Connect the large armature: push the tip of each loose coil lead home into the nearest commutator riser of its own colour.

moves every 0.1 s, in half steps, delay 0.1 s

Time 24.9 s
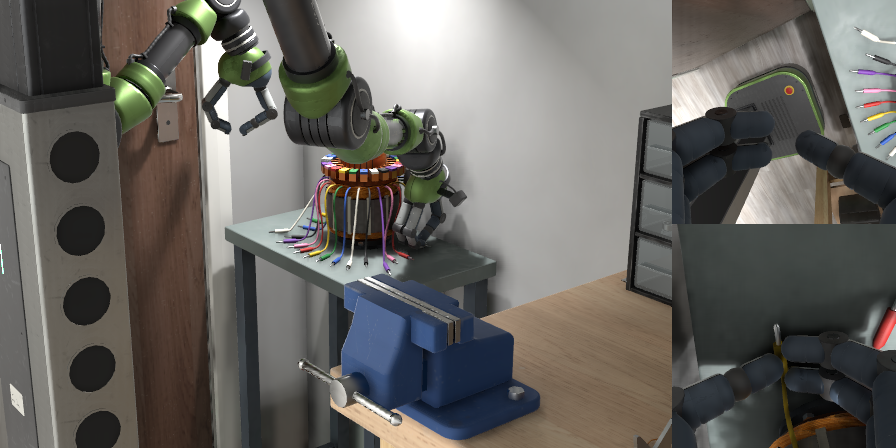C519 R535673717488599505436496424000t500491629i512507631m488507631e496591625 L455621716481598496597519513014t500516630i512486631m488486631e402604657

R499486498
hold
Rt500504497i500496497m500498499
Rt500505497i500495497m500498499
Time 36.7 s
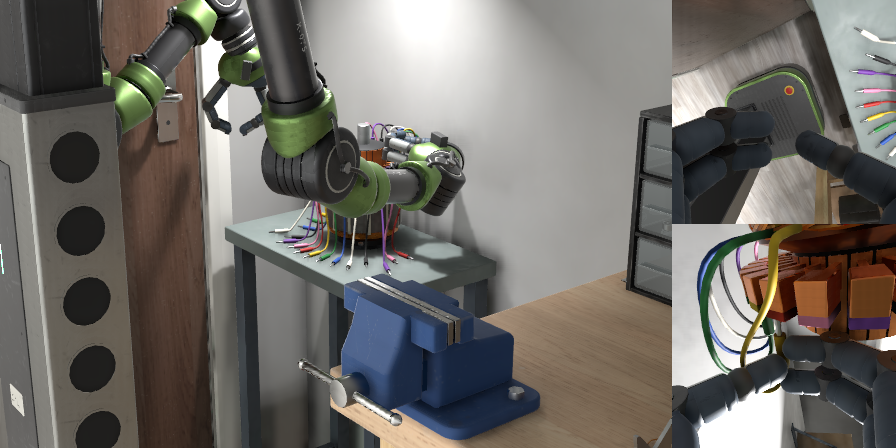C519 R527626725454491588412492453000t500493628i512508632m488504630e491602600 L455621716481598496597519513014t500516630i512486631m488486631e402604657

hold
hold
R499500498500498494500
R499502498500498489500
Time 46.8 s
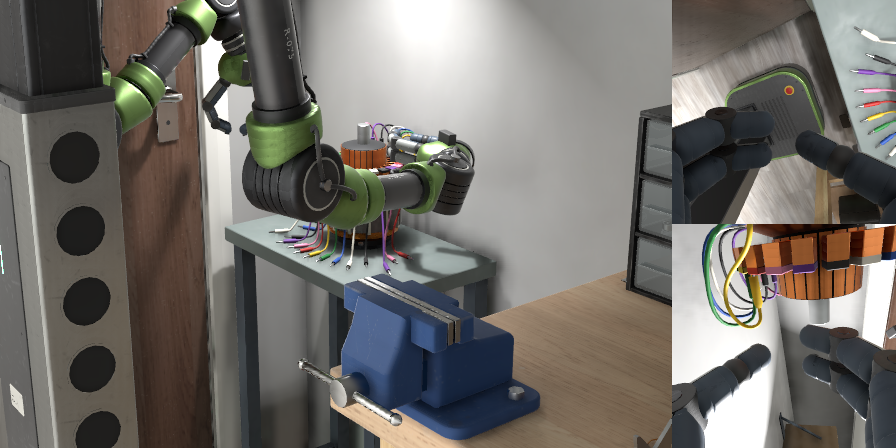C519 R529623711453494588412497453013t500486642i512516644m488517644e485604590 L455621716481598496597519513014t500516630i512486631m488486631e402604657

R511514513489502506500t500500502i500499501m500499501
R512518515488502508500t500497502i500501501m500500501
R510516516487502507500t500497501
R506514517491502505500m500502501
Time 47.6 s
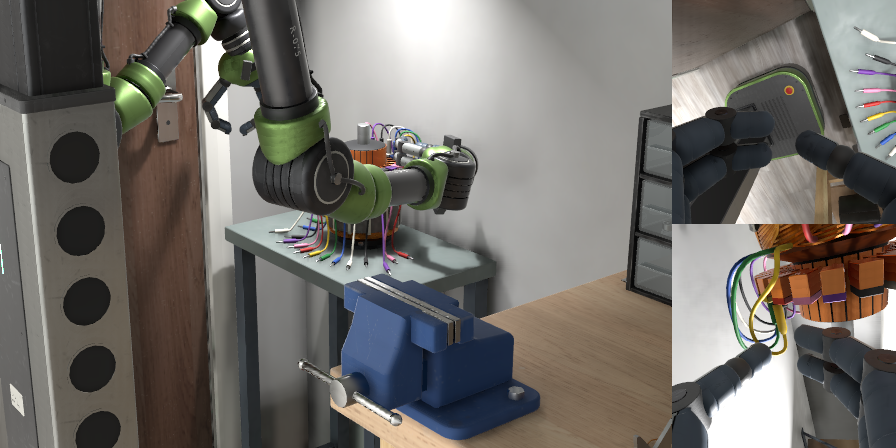C519 R532628716454499589412488455016t500482645i512516647m488516647e488603594 L455621716481598496597519513014t500516630i512486631m488486631e402604657

R490506514
hold
hold
hold
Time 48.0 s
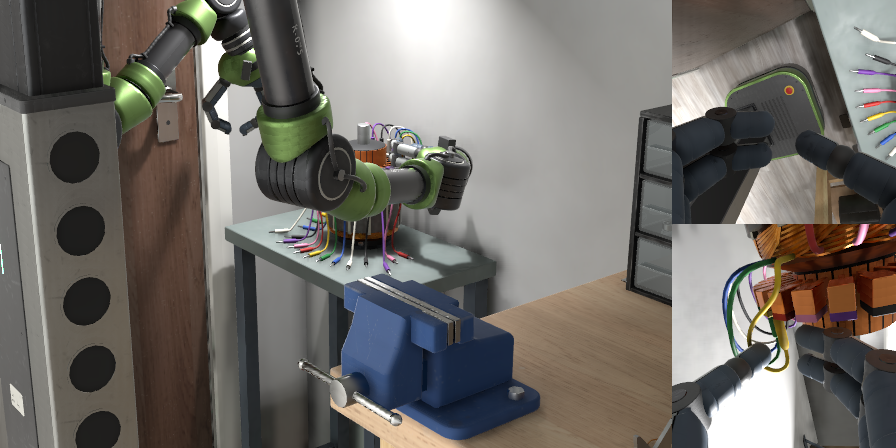C519 R530629720454500589412487455017t500482645i512516647m488516647e489603596 L455621716481598496597519513014t500516630i512486631m488486631e402604657

R494498502500510500500
R490498508502518499500t500506498i500496499m500496499
R488498513500518500500t500502500i500498500m500498500
R488498515500512500500t500507497i500494498m500494498
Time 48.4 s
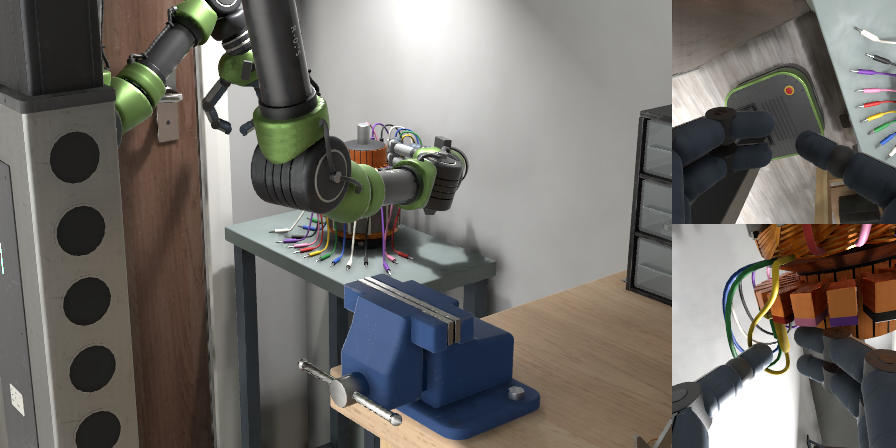C519 R529630721460500592409487460013t500485645i512515646m488515646e488603595 L455621716481598496597519513014t500516630i512486631m488486631e402604657

R492496513500506500500t500498501i500501500m500501500
R493498511t500498501m500501501
Ri500502501m500502501
Ri500501501
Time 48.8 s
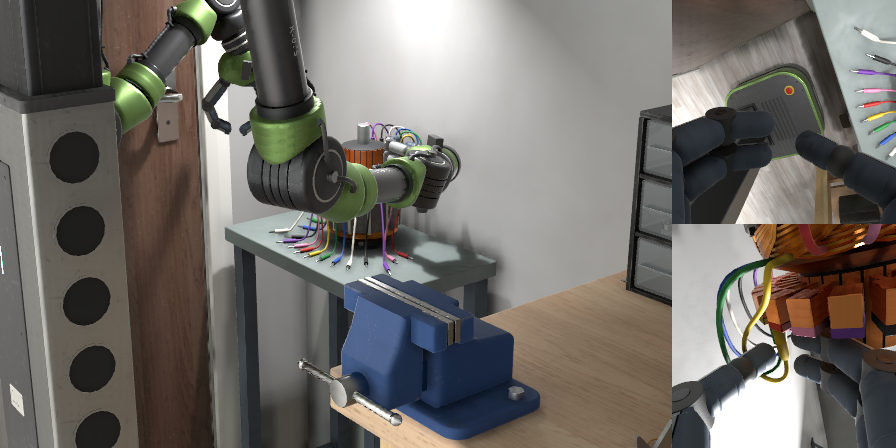C519 R528629723464500593408487464012t500485645i512514646m488514646e486603595 L455621716481598496597519513014t500516630i512486631m488486631e402604657

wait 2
Rt500504501i500495500m500495500
hold
Rt500505500i500495500m500495500
Rt500506500i500494500m500495500
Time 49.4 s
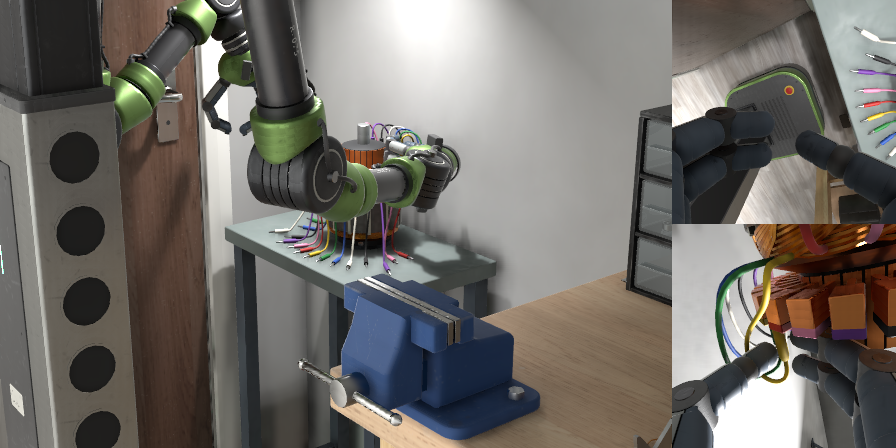C519 R528629723464500593408487464009t500487646i512513647m488513647e486603595 L455621716481598496597519513014t500516630i512486631m488486631e402604657

Rt500501500i500495500m500495500
Ri500499500m500495500
Rt500500499i500500499m500494499
Rm500493499
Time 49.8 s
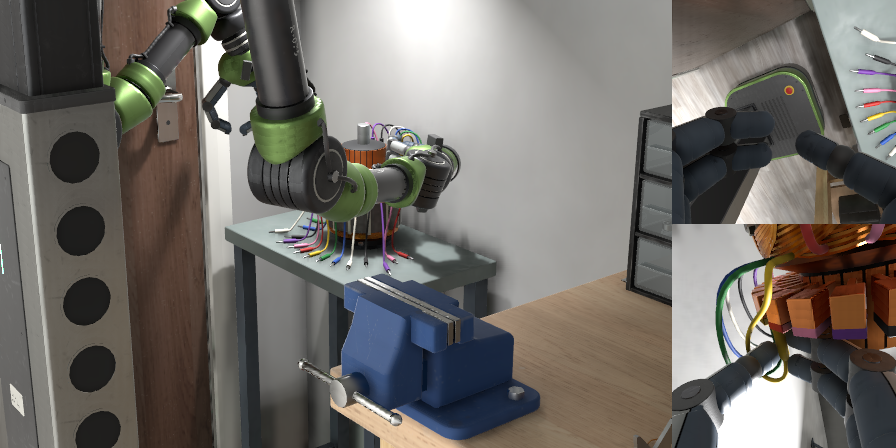C519 R528629723464500593408487464003t500488647i512509648m488508647e486603595 L455621716481598496597519513014t500516630i512486631m488486631e402604657

Rm500493499
Rt500517492i500488495m500488494
Rt500531481i500477488m500478486
Rt500539471i500469481m500470479
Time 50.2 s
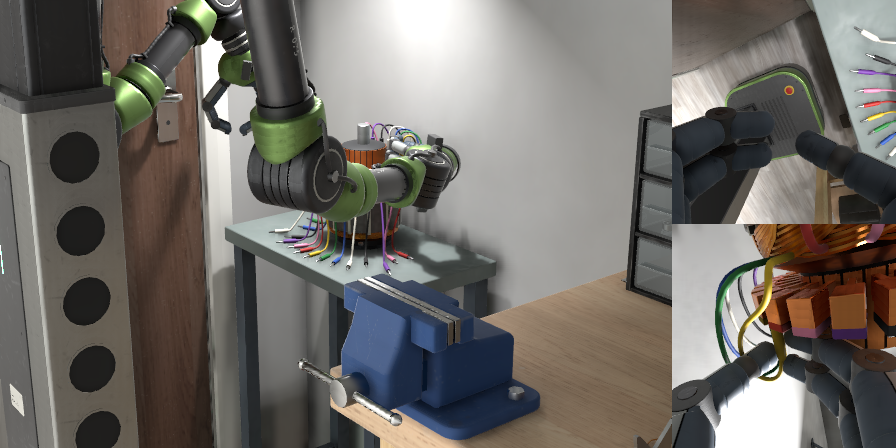C519 R528629723464500593408487464001t500488646i512508646m488504647e486603595 L455621716481598496597519513014t500516630i512486631m488486631e402604657

Ri500470482m500472481
Rt500536474m500473483
Rt500534476m500476484
Rt500532477
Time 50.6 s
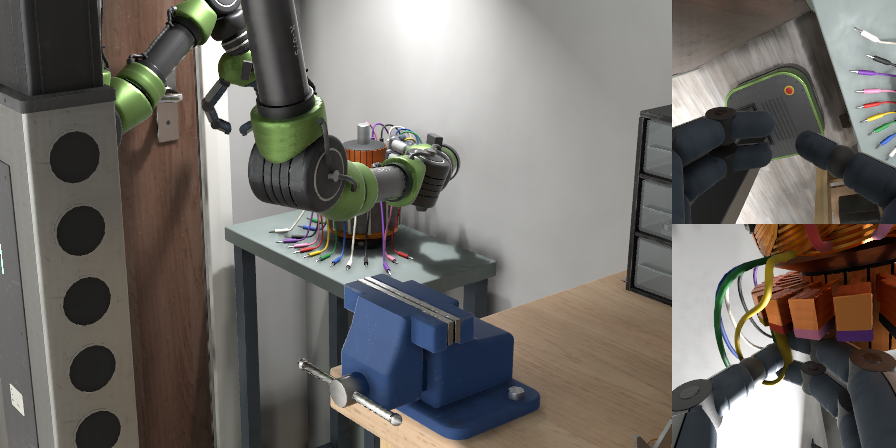C519 R528629725464500593408487464000t500494642i512507646m488499644e487603596 L455621717481598496597519513014t500516630i512486631m488486631e402604657

Rt500530478
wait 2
Ri500472482m500478485
Rt500522486i500480488m500486491
Rt500504498i500496496m500503499
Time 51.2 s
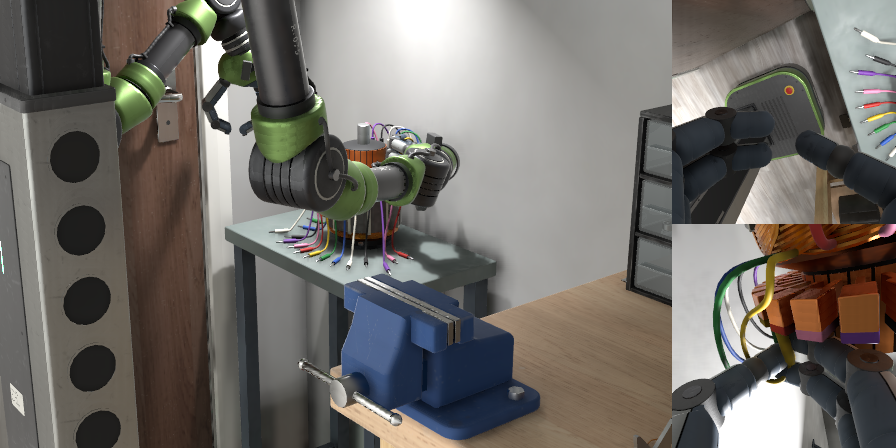C519 R528629725464500593408487464000t500496642i512506646m488498643e487603596 L455621717481598496597519513014t500516630i512486631m488486631e402604656

Rt500490503i500507500m500515503
Rt500488503i500509500m500516503
Rt500488503i500508500m500516503
Rt500492502i500505501m500510502
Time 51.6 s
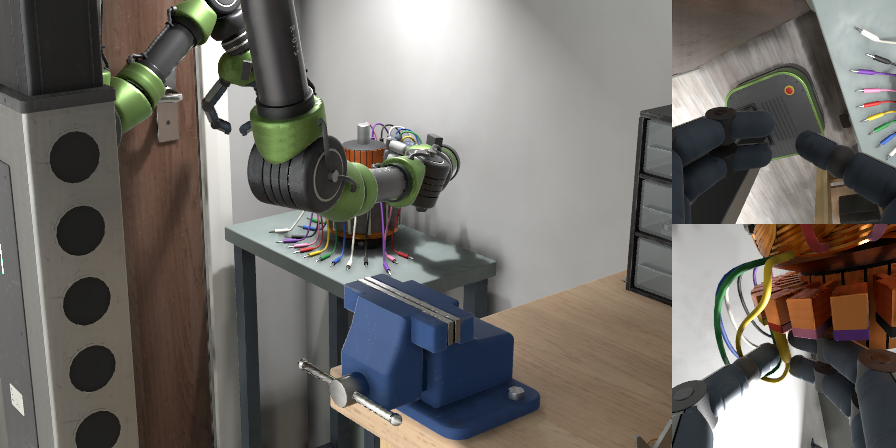C519 R528629723464500593408487464009t500486645i512513646m488512646e486603595 L455621716481598496597519513014t500516630i512486631m488486631e402604656

Ri500501500m500502500
Ri500499500m500498500
R501500497t500498501
R502500493
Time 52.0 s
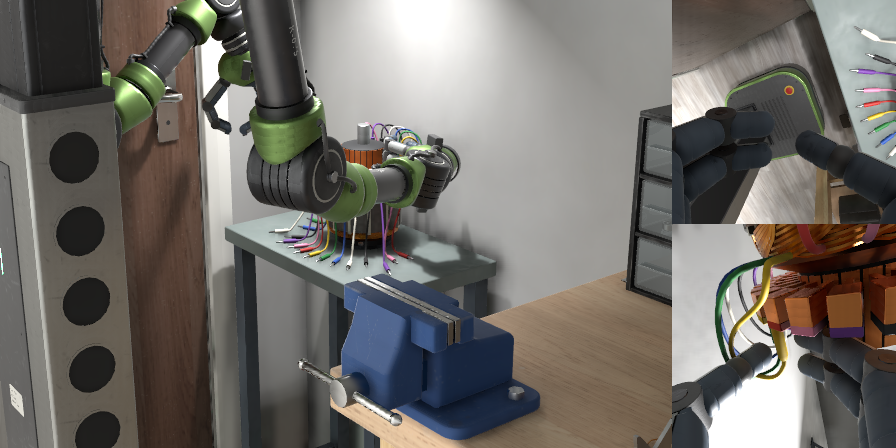C519 R528629723464500593408487464016t500483646i512515646m488516647e486603595 L455621716481598496597519513014t500516630i512486631m488486631e402604657

R505500485t500499501
R509498478
R510496473
R509494471t500501500
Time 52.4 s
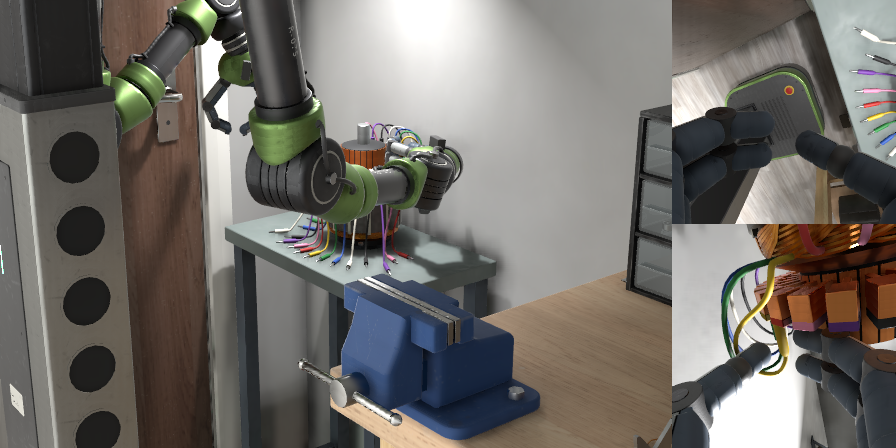C519 R529629721464500593408487464016t500482646i512515646m488515647e486604594 L455621717481598496597519513014t500516630i512486631m488486631e402604657

Rt500502499
R502496489
hold
hold
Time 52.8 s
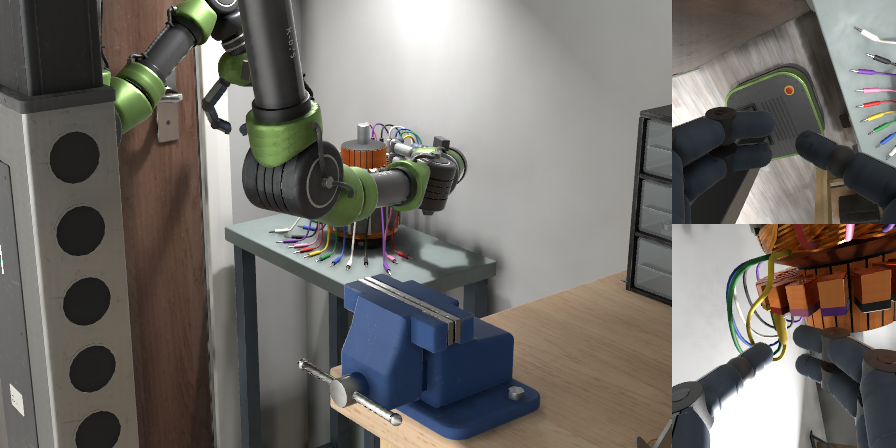C519 R530629718464500593408487464014t500483646i512515646m488515647e485604592 L455621716481598496597519513014t500516630i512486631m488486631e402604657

hold
R500486500504506494500t500505500i500496500m500495500
R501474502511510488500
R499464504513512483500t500505500i500496500m500494500
R499464504512514481500t500505500i500495500m500494500
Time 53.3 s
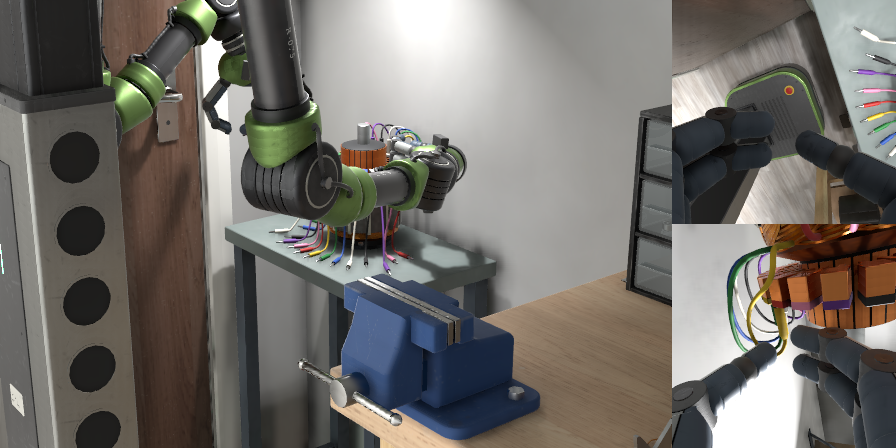C519 R530627718466499594406491466008t500487646i512512646m488512647e484604591 L455621716481598496597519513014t500516630i512486631m488486631e402604657

R500464506511512483500t500505500m500494500
R500468511510510486500t500505500i500495500m500495500
R496474518507506491500i500495500
R493480524t500507497i500494498m500493497
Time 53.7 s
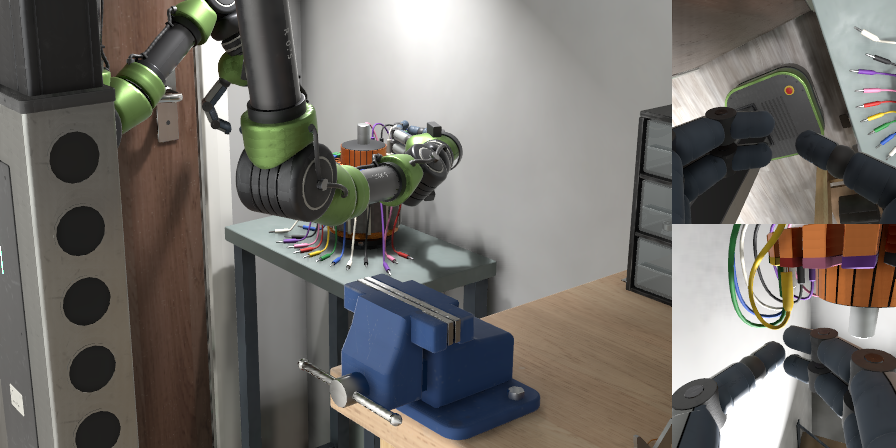C519 R530622719472496596404501472000t500492646i512508646m488506647e483604590 L455621716481598496597519513014t500516630i512486631m488486631e402604657

R494486519t500516491i500488494m500486493
Rt500521488i500485492m500483491
Rt500521488i500484492m500483491
Rt500513493i500490495m500489494
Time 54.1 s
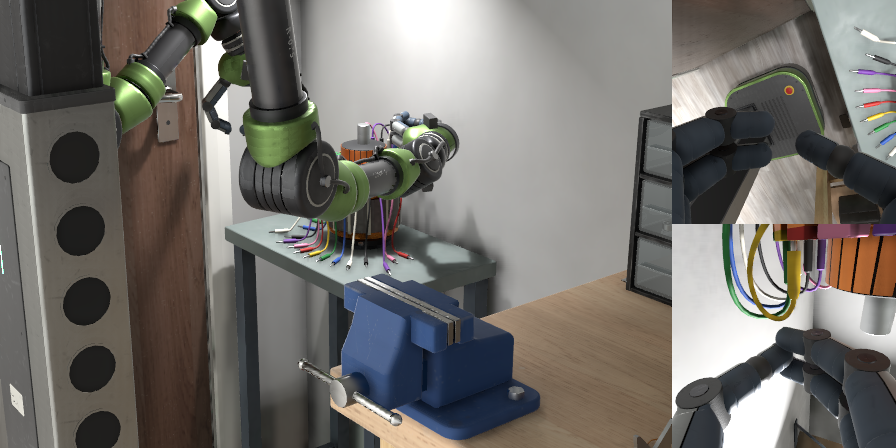C519 R530618723474495596404505474000t500498643i512503645m488502646e484604592 L455621716481598496597519513014t500516630i512486631m488486631e402604657

Rt500505497i500496498m500495497
Rt500499501i500501501m500499500
R497500499t500498501i500502501m500501500
R497500499498498501500t500499500
R496504501495494504500
R497506503492488507500m500499500
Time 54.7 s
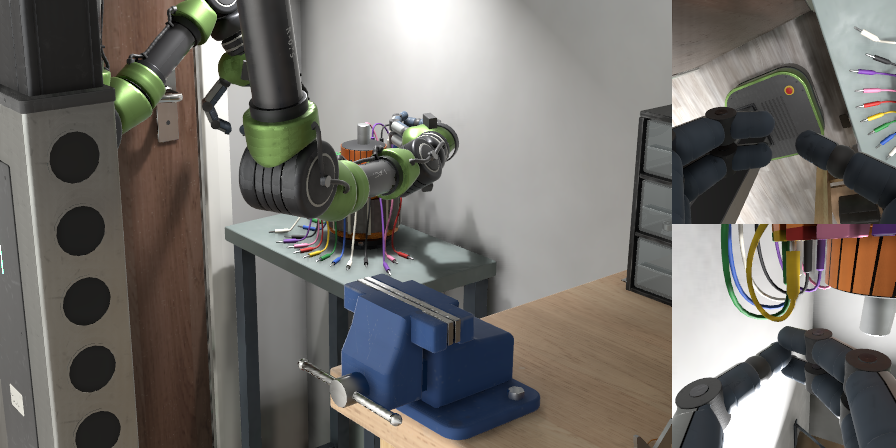C519 R530618723474495596404505474000t500496644i512505646m488504646e484604592 L455621716481598496597519513014t500516630i512486631m488486631e402604657

R499510504492488507500
R501514502
R500516500
R497516499i500499500
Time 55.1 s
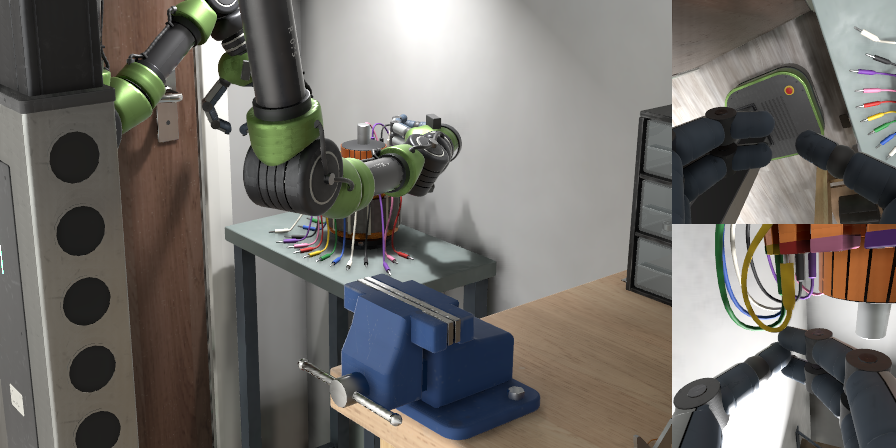C519 R529620724468497595405500468000t500496644i512505646m488504646e485604594 L455621716481598496597519513014t500516630i512486631m488486631e402604657

R497516499t500507497i500495498m500493497
R497516499t500517490i500487493m500485492
R497516499t500526482i500480488m500477487
R499518498m500478487
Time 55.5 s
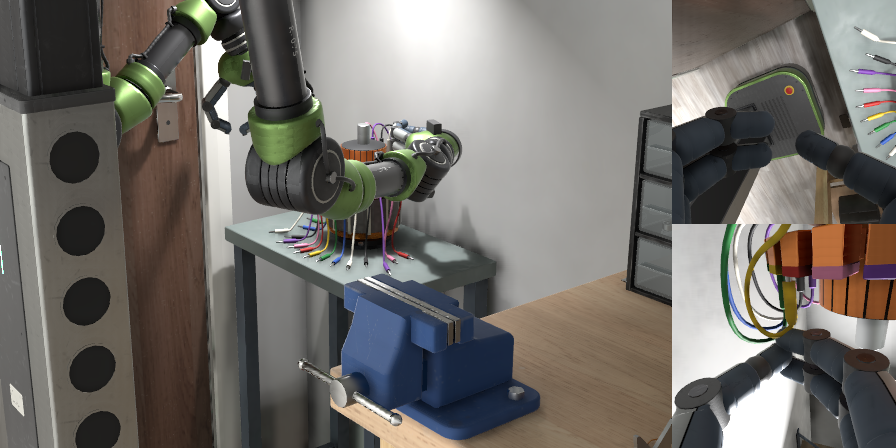C519 R529622724467497595405500467000t500497644i512503646m488503646e486603595 L455621716481598496597519513014t500516630i512486631m488486631e402604657

R499516498t500523485
hold
hold
R497512497
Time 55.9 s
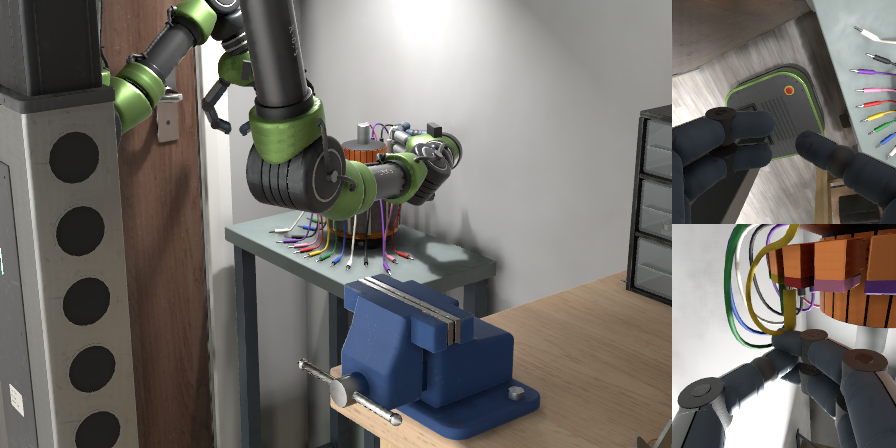C519 R530624724467497594405500467000t500501641i512501644m488499645e486603595 L455621716481598496597519513014t500516630i512486631m488486631e402604657

R495512498
hold
R494514496
R494516496
hold
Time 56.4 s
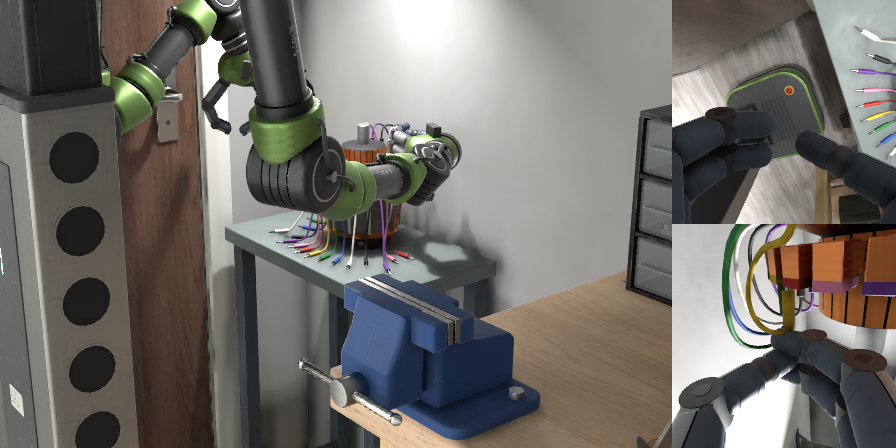C519 R529624724467497594405500467000t500502641i512500643m488499645e486603595 L455621716481598496597519513014t500516630i512486631m488486631e402604657

R497516497
hold
hold
R497510499
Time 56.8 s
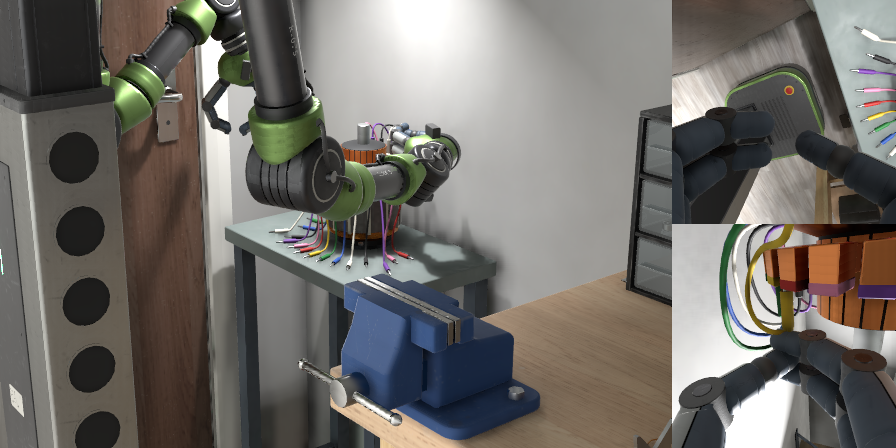C519 R529624724467497594405500467000t500502641i512500643m488499645e486603595 L455621716481598496597519513014t500516630i512486631m488486631e402604657

R497506499
R496506501
Ri500484491
R496510501
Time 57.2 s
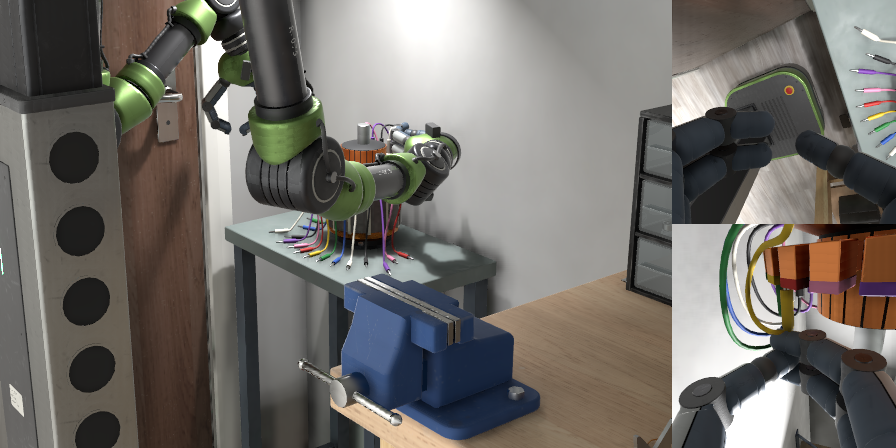C519 R529624724467497594405500467000t500502641i512500643m488499645e486603595 L455621716481598496597519513014t500516630i512486631m488486631e402604657

R497514499
R497516499
R499518496
hold
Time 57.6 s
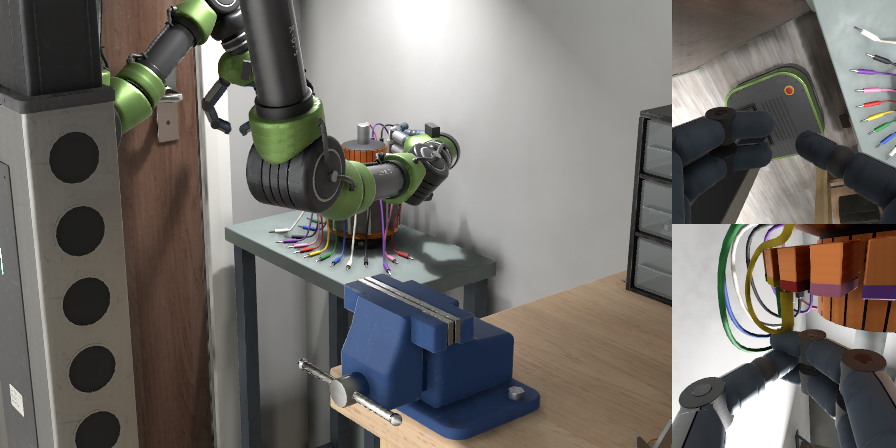C519 R529624725467497594406500467000t500502641i512500643m488499645e486603596 L455621716481598496597519513014t500516630i512486631m488486631e402604657

hold
hold
hold
R499518496
R497520497496500499500
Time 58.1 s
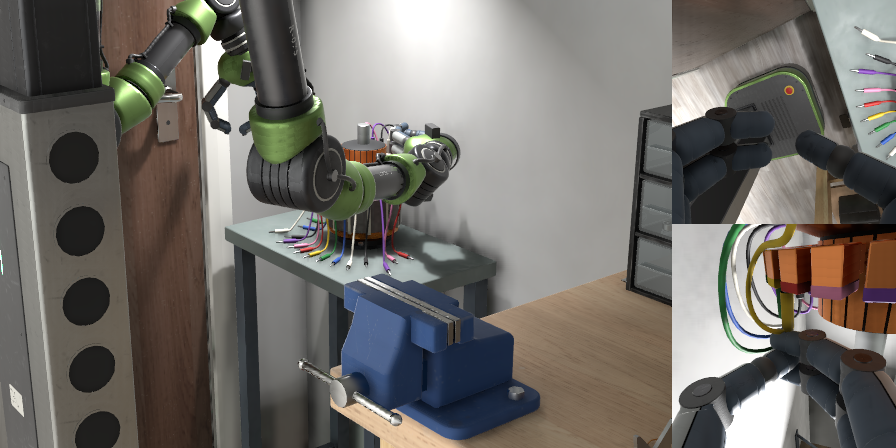C519 R529624725467497594406500467000t500502641i512500643m488499645e486603596 L455621716481598496597519513014t500516630i512486631m488486631e402604657

R497522497 L500500500
R497522497
R499518496
hold
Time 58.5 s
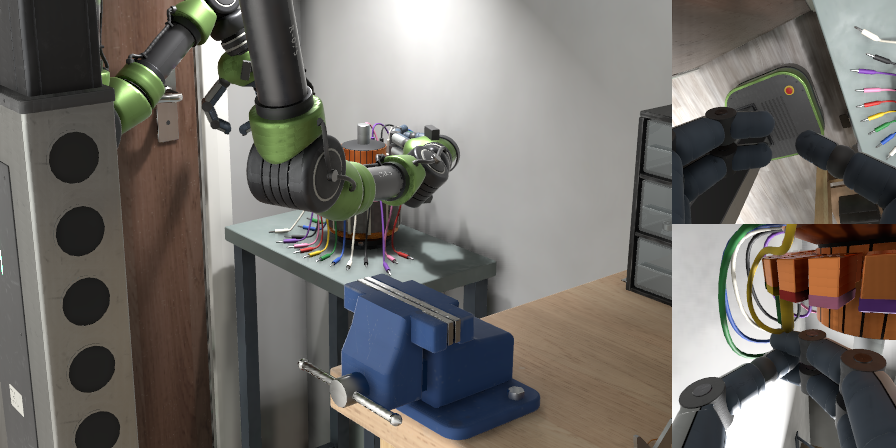C519 R529625725467497594406500467000t500502641i512500643m488499645e486603596 L455621716481598496597519513014t500516630i512486631m488486631e402604657

hold
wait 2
R499520496
hold
hold
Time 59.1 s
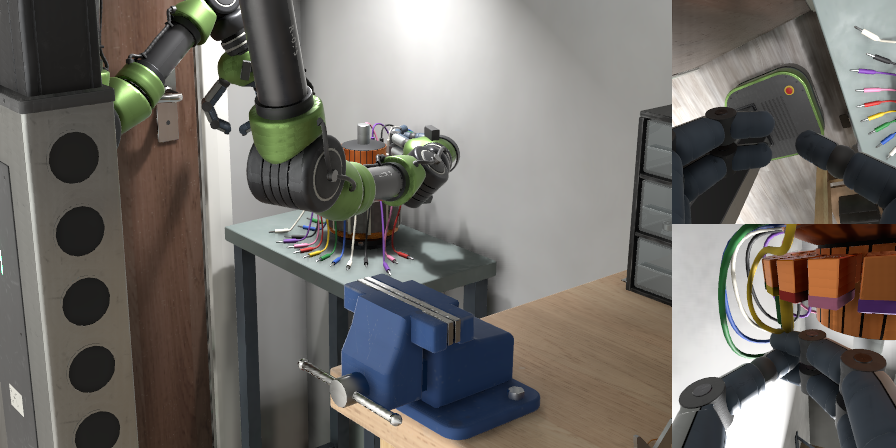C519 R529625725467497594406500467000t500502641i512500643m488499645e486603596 L455621716481598496597519513014t500516630i512486631m488486631e402604657

hold
R499510498
R499500498
R499492498
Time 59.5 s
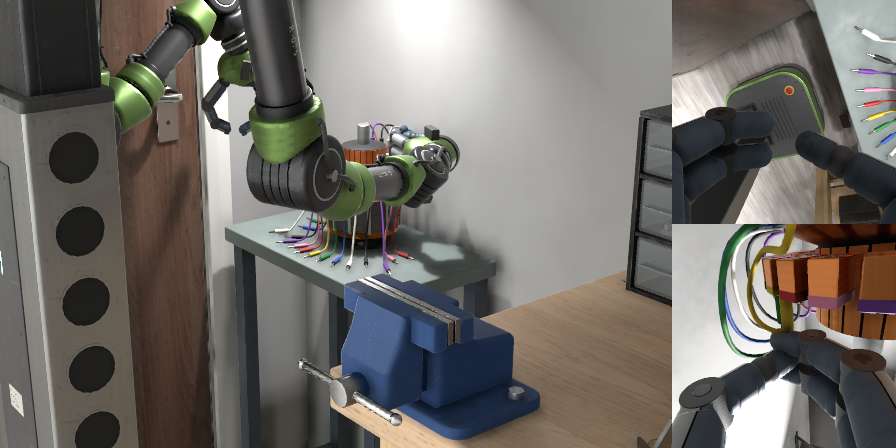C519 R529625725467497594406500467000t500502641i512500643m488499645e486603596 L455621716481598496597519513014t500516630i512486631m488486631e402604657

R499486496
R500482494
R500480487
R500478477
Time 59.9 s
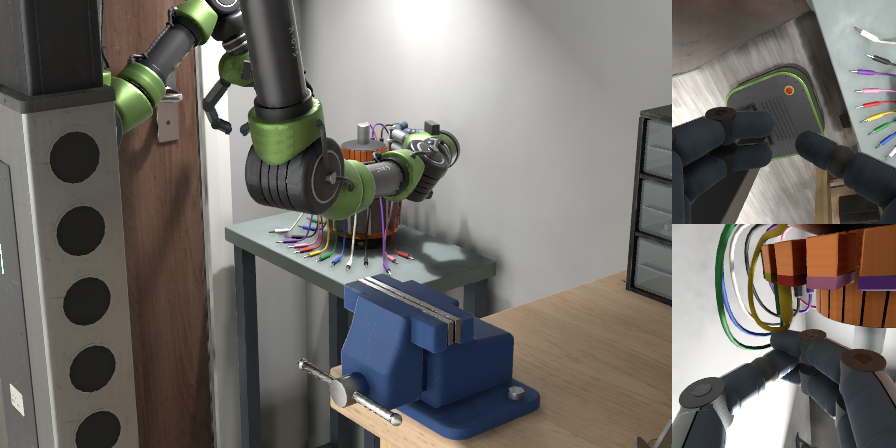C519 R529623724467499594406500467000t500502641i512500644m488499645e486604595 L455621717481598496597519513014t500516630i512486631m488486631e402604657

R499478466
R497480461
R496482459
R496488472t500516490i500487493m500486492
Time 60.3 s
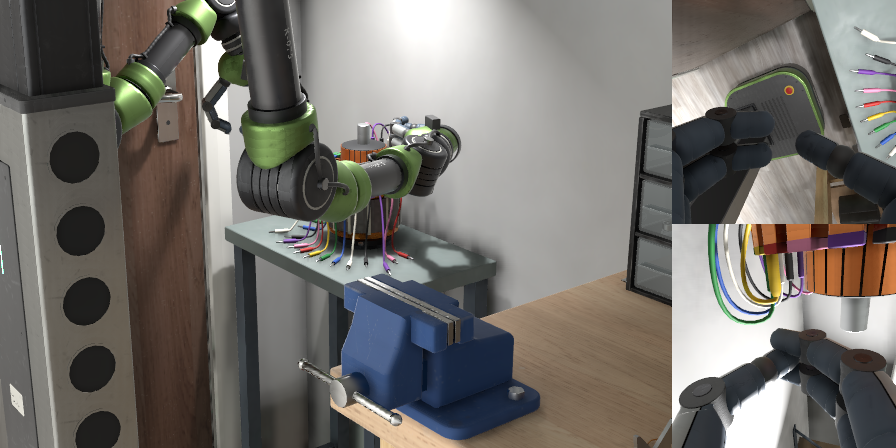C519 R528620719467499594406500467000t500502641i512500644m488499645e483604591 L455621716481598496597519513014t500516630i512486631m488486631e402604657

R498494484t500510494i500492496m500491495
Rt500504498i500497499m500496498
Rt500498501i500502501m500501500
Rt500495502i500504502m500503501
R497498499i500504501m500503501
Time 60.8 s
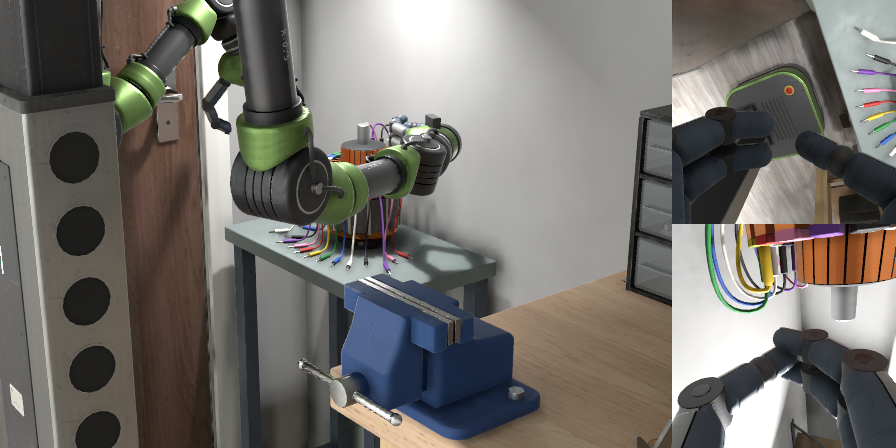C519 R528619716467499594405500467000t500500642i512502645m488502646e482605588 L455621716481598496597519513014t500516630i512486631m488486631e402604657

Rt500488504i500513505m500512505
Rt500472508i500534508m500529508
Rt500439506i500557505m500555506
Rt500443502i500558498m500557499
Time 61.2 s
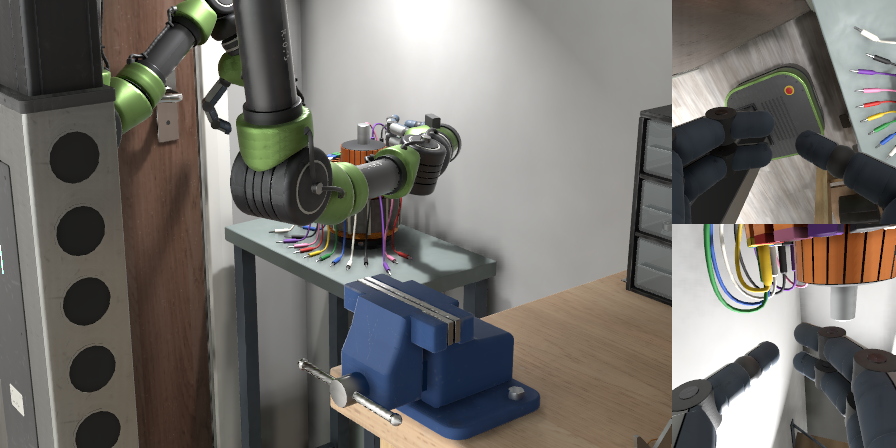C519 R528618716467498594406500467025t500481649i512524652m488521652e482605588 L455621716481598496597519513014t500516630i512486631m488486631e402604657

Rt500456496i500539495m500539496
Rt500477494i500520494m500519495
Rt500489496i500509496m500512495
Ri500506497
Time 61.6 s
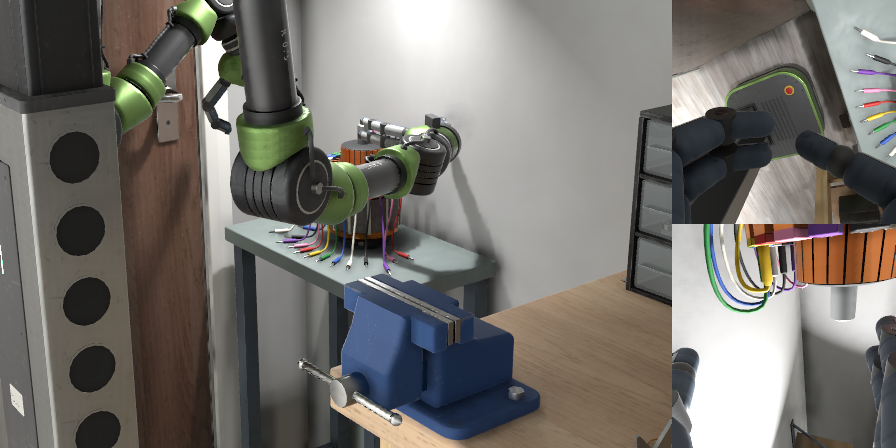C519 R528618717467498594406500467126t500427647i512573649m488568650e482605588 L455621716481598496597519513014t500516630i512486631m488486631e402604657

R498500494t500503499i500497498m500501497
R497504480497506491500t500512500i500487500m500489499
R497508463493510479500i500487499
R495510451490514472500t500511499i500490499m500490499
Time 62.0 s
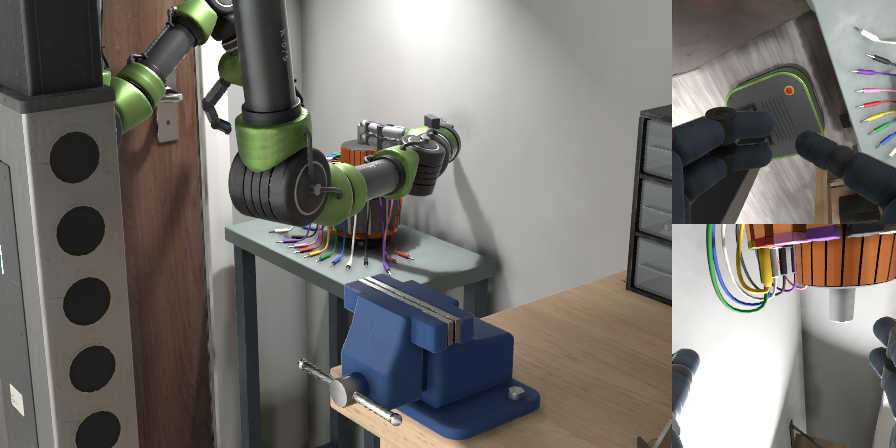C519 R528619715469500595405502469116t500432646i512566648m488566648e481605587 L455621716481598496597519513014t500516630i512486631m488486631e402604657

R496510448489514470500t500510499i500490499m500490499
R496512453487514471500t500511500i500489500m500489500
R498514458486514471500t500512500i500488500m500489500
R498516465484514472500t500512499i500488499m500488499
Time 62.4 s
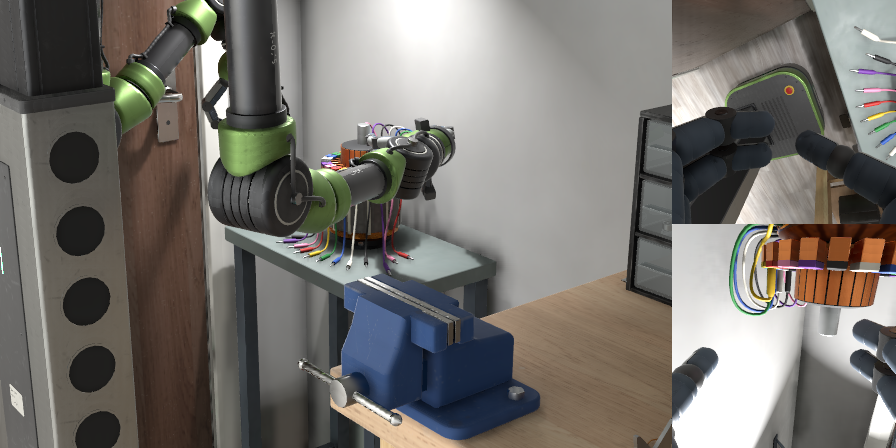C519 R528622707478512597404517476091t500445646i512553647m488553647e476605579 L455621716481598496597519513014t500516630i512486631m488486631e402604657

R498516469482514473500t500512494i500488494m500489495
R497516473480514473500t500512488i500488488m500488489
R496516478478514474500t500513486i500487486m500487486
R498516484478514474500t500512490i500489490m500489489
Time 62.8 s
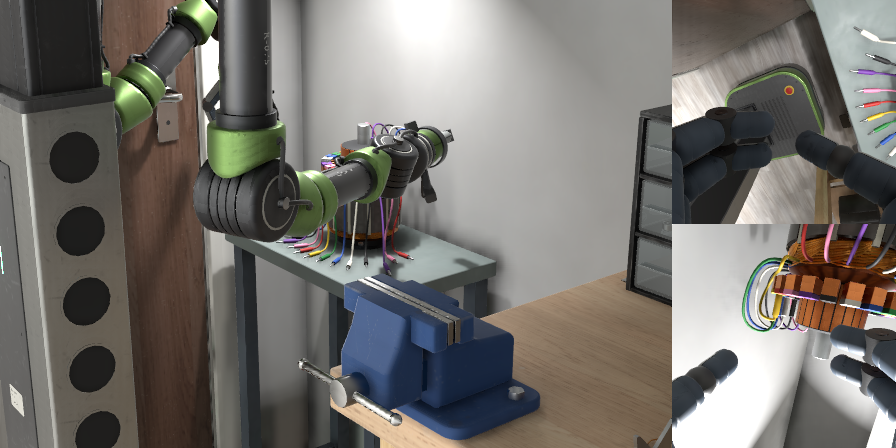C519 R528625702489526596407530481058t500462637i512537638m488537639e472605573 L455621716481598496597519513014t500516630i512486631m488486631e402604657

R497520486477512476500t500511495i500489495m500490494
R499520490475512477500t500510498i500490498m500491498
R497522492473512478500t500512499i500487499m500487499
R498520494472512480500t500503498i500498499m500498499
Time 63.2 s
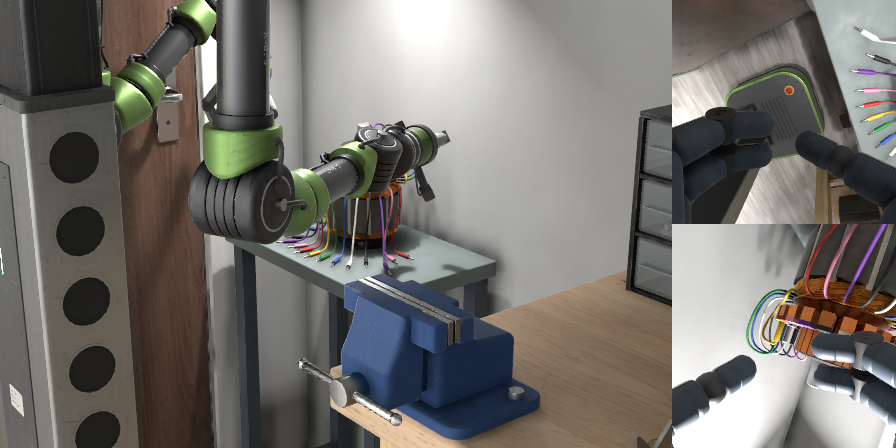C519 R528629699501541591410541483032t500475630i512523631m488525631e471605570 L455621716481598496597519513014t500516630i512486631m488486631e402604657

R499522496472512482500t500509495i500494497m500494497
R499522498471512483500t500504500i500496500m500495500
R498522501469512485500t500507498i500494499m500494499
R499522503468510488500t500500502i500499501m500499501
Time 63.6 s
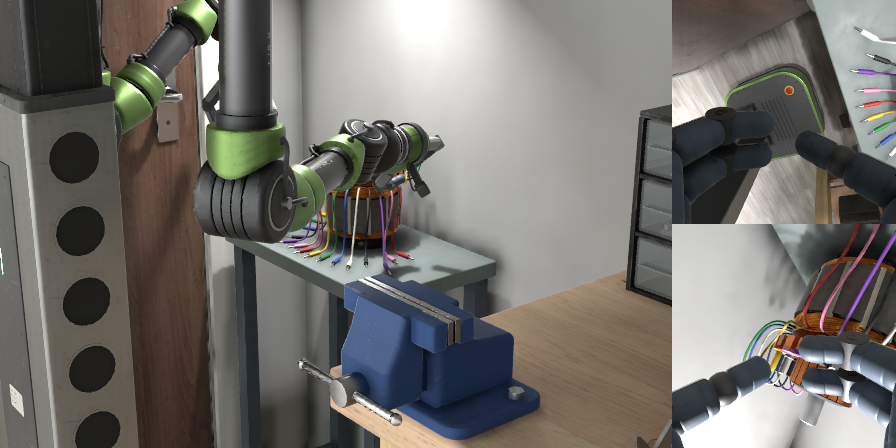C519 R528633699511553584413547482018t500483627i512517629m488518629e472605570 L455621716481598496597519513014t500516630i512486631m488486631e402604657

R501522504467510491500t500502499i500498499m500498499
R501524504464508494500t500509495i500493497m500493497
R501522504463508498500t500501500i500499500m500499500
R499522504465506502500t500505498i500496499m500496499
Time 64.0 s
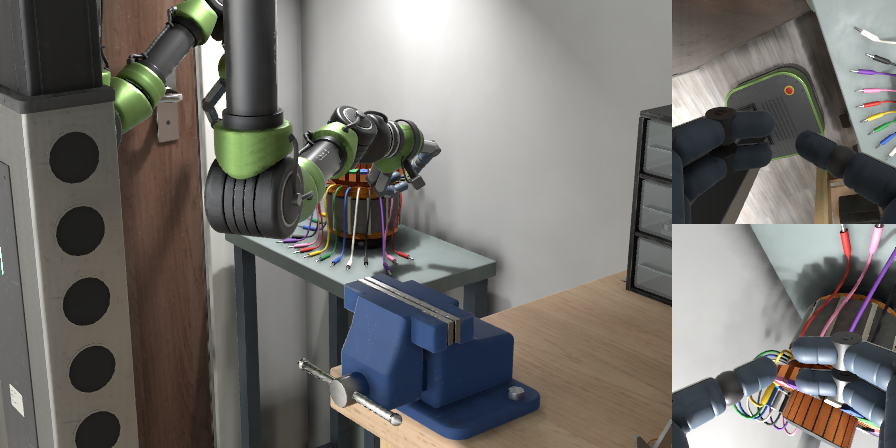C519 R529638699521569569415548477006t500489625i512512628m488513628e474605574 L455621716481598496597519513014t500516630i512486631m488486631e402604657

R500520506465504504500t500494505i500503503m500503503
R502520506464502506500t500495503i500503502
R502518506465500508500t500495503
R502518506465498510500
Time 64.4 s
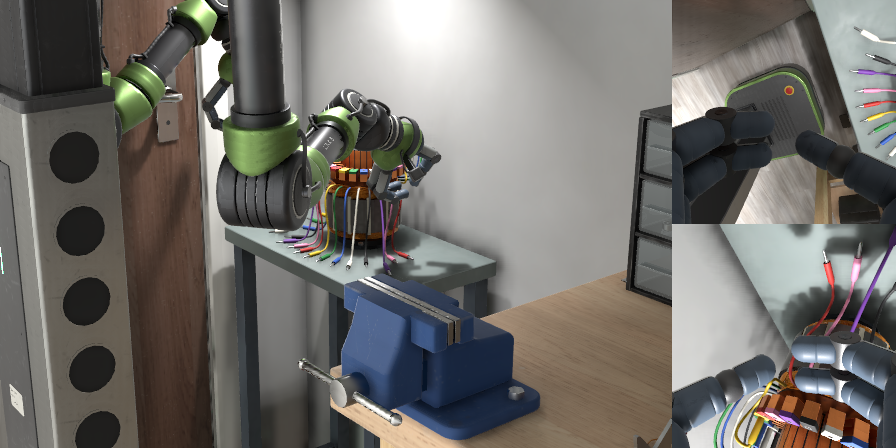C519 R529642700520583552413540470012t500485629i512514630m488514631e477605582 L455621716481598496597519513014t500516630i512486631m488486631e402604657

R502516506466496512500
R503516503467494514500
R503516503467494516500
R503516503467492516500
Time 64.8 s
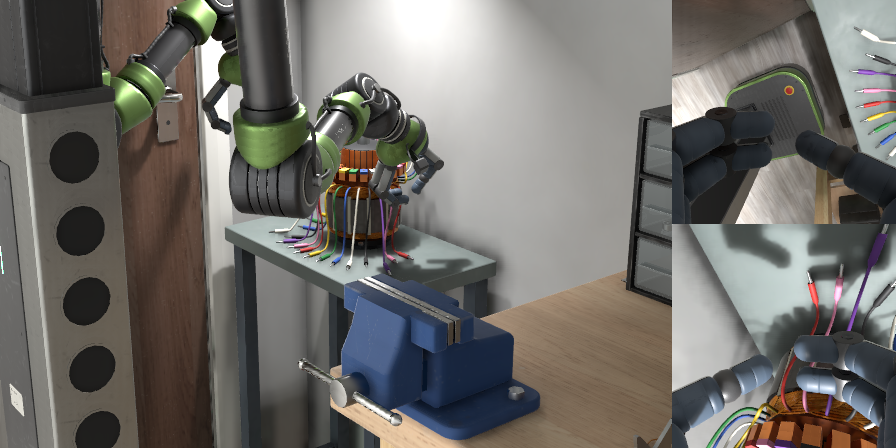C519 R530646701512593535412526461014t500484629i512515630m488515631e480604592 L455621716481598496597519513014t500516630i512486631m488486631e402604657

R504514505470492517500
R503514503470490517500
R503514503471490519500
R503514503471488519500
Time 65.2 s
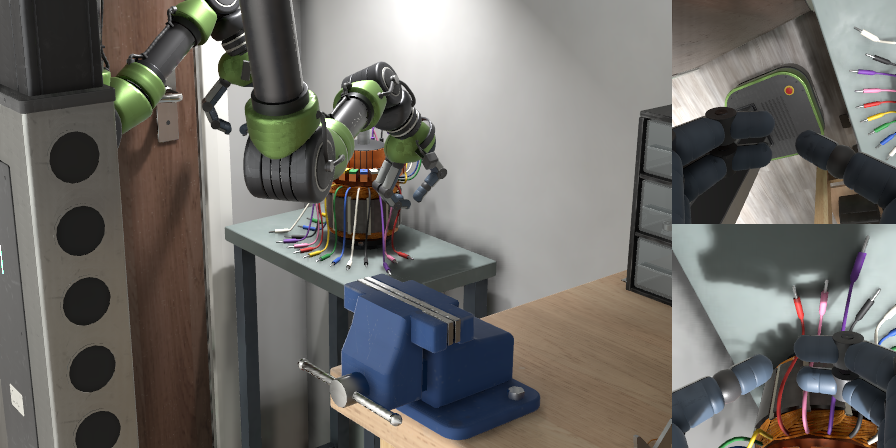C519 R530649701501599517412509453014t500484629i512515630m488515631e484602601 L455621716481598496597519513014t500516630i512486631m488486631e402604657

R504514505473486518500
R503514503473486520500
R503514503475486519500
R503514503476486521500
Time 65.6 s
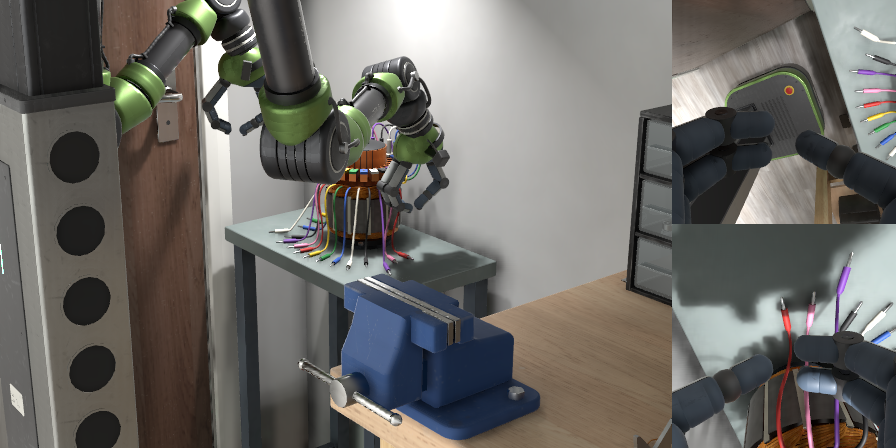C519 R530651702490600502416493447014t500484629i512515630m488515631e489599611 L455621716481598496597519513014t500516630i512486631m488486631e402604657

R503512501478486521500
R502506499484490514500
hold
hold
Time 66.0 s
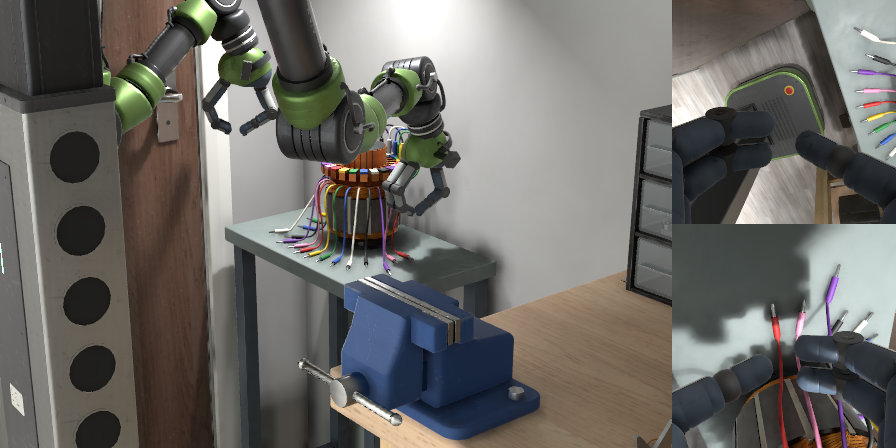C519 R531654702479597487422475442014t500484629i512515630m488515631e494594620 L455621716481598496597519513014t500516630i512486631m488486631e402604657

R499498498
hold
R501502496m500499500
R505518483t500504498i500497499m500496498
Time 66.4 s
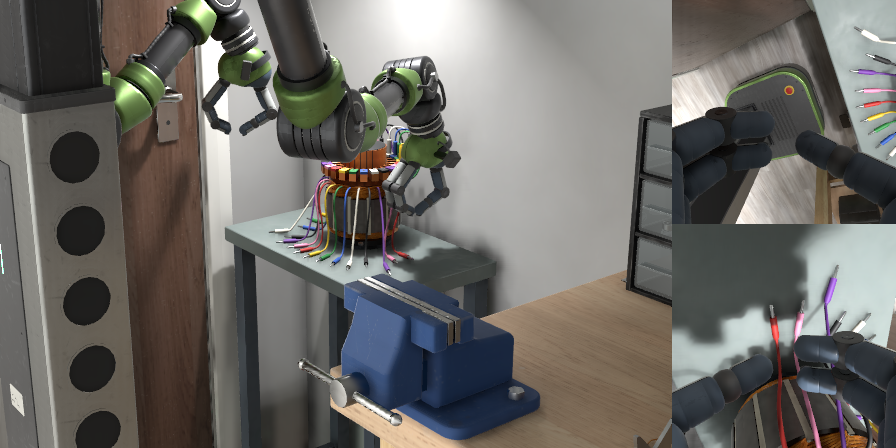C519 R531654702478597486423474442014t500484629i512515630m488515631e494594620 L455621716481598496597519513014t500516630i512486631m488486631e402604656

R510538469502498499500t500502500i500498500m500498499
R513554464502496499500t500506497i500496498m500495498
R511560466t500499501i500500501m500500501
R501560485501498497500t500504498i500496499m500496499
